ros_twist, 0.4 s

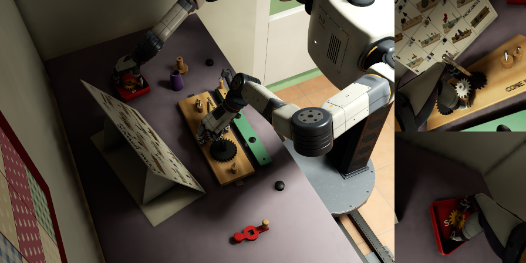R 710 -354 18, 0 0 -100, 79 -61 0, 67, tips 16 5 125, 23 87 126, 7 87 125, -10 41 59, -21 40 54. L 528 10 34, 0 0 -100, -100 -3 0, 69, tips 15 -4 125, 23 -87 126, 6 -88 125, -10 -42 59, -22 -41 53. Base. Camera 866 853 1252, -19 -57 -80, -92 39 -6

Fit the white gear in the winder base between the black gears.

right_twist: {linear: {x: 0.000, y: 0.000, z: 0.017}, angular: {x: 0.00, y: 0.00, z: 0.00}}
right_gripper: {position: 0.063}
right_thumb: {thumb_x: -0.002, thumb_y: 0.024, thumb_z: 0.000}
right_index: {index_x: 0.000, index_y: -0.011, index_z: 0.001}
right_middle: {middle_x: -0.001, middle_y: -0.004, middle_z: 0.000}
right_ring: {ring_x: 0.000, ring_y: -0.001, ring_z: 0.007}
right_little: {little_x: 0.001, little_y: -0.001, little_z: 0.012}
left_twist: {linear: {x: 0.000, y: 0.000, z: 0.014}, angular: {x: 0.00, y: 0.00, z: 0.00}}
left_gripper: {position: 0.067}
left_thumb: {thumb_x: 0.000, thumb_y: -0.003, thumb_z: 0.000}
left_index: {index_x: 0.000, index_y: 0.000, index_z: 0.000}
left_middle: {middle_x: 0.000, middle_y: 0.005, middle_z: 0.001}
left_ring: {ring_x: 0.000, ring_y: 0.001, ring_z: 0.006}
left_little: {little_x: 0.002, little_y: 0.004, little_z: 0.006}
cmd_vel: {linear: {x: 0.000, y: 0.000}, angular: {z: 0.000}}
